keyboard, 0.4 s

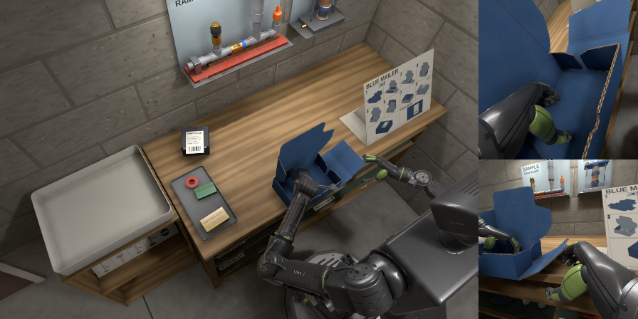R 521 1170 640, -80 60 -4, -37 -45 82, 62, tips 15 8 124, 20 85 125, 4 85 125, -12 86 122, -26 85 110. L 268 1194 588, 0 100 1, -10 1 -100, 66, tips 14 -4 124, 21 -85 125, 4 -84 124, -13 -86 122, -27 -88 109. Base. Camera 1990, 0 86 51, 100 0 0

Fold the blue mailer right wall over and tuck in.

R> a11 r24 w6 i11 q11 l6 L> x15 thumb 0 3 1 middle 0 -1 0
